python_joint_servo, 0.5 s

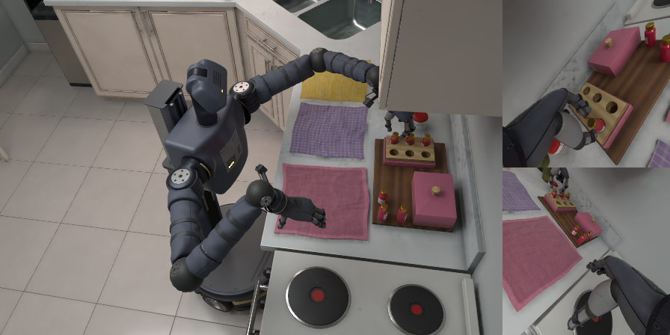R joints 95 60 -56 113 -85 90 -160, 469 -221 1082, 0 0 -100, 82 58 0, 96, tips 15 -12 123, 21 106 124, 4 106 125, -13 107 122, -28 104 102. L joints 99 53 -80 86 80 -74 24, 634 294 1013, 0 0 -100, -98 18 0, 35, tips 15 -22 124, 23 -71 125, 7 -72 125, -10 -40 66, -21 -39 59. Torso joints 572. Base. Camera 752 -866 2196, -35 54 -77, 90 42 -11
right.servo_j([1.657, 1.045, -0.974, 1.966, -1.478, 1.563, -2.792])
right.gripper.move(0.096)
right.move_thumb(0.015, -0.012, 0.123)
right.move_index(0.021, 0.106, 0.124)
right.move_middle(0.004, 0.106, 0.125)
right.move_ring(-0.013, 0.107, 0.122)
right.move_little(-0.028, 0.104, 0.102)
left.servo_j([1.736, 0.926, -1.395, 1.505, 1.395, -1.295, 0.421])
left.gripper.move(0.035)
left.move_thumb(0.015, -0.022, 0.124)
left.move_index(0.023, -0.071, 0.125)
left.move_middle(0.007, -0.072, 0.125)
left.move_ring(-0.010, -0.040, 0.066)
left.move_little(-0.021, -0.039, 0.059)
torso.move(0.572)
base.move(0.000, 0.000, 0.000)

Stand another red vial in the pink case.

right.servo_j([1.657, 1.046, -0.974, 1.967, -1.478, 1.563, -2.792])
left.servo_j([1.789, 0.818, -1.411, 1.488, 1.385, -1.337, 0.512])
left.move_middle(0.006, -0.071, 0.125)
